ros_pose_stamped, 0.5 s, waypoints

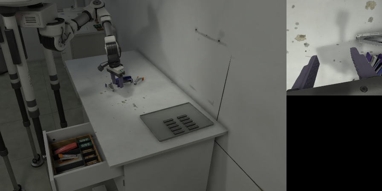R 566 20 223, 8 9 -99, -74 67 0, 59. Base. Camera 843 -1331 942, -8 86 -50, 100 9 0
pose: {position: {x: 0.5661, y: 0.0195, z: 0.2232}, orientation: {x: -0.406, y: 0.912, z: 0.026, w: 0.054}}
gripper: {position: 0.0594}
base: {forward: 0.0000, left: 0.0000, turn_left: 0.000}

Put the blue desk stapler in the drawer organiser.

pose: {position: {x: 0.5579, y: 0.1925, z: 0.2195}, orientation: {x: -0.145, y: 0.989, z: 0.003, w: 0.001}}
base: {forward: 0.0000, left: -0.0001, turn_left: 0.000}
